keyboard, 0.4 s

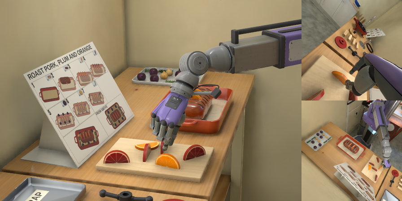R 34 565 1247, -19 98 10, -47 1 -88, 5, tips 15 30 122, 15 65 123, 6 36 87, -9 31 78, -18 32 70. Base. Camera 648, -1 33 94, 100 2 0

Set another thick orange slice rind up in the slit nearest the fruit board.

> f2 s2 x1
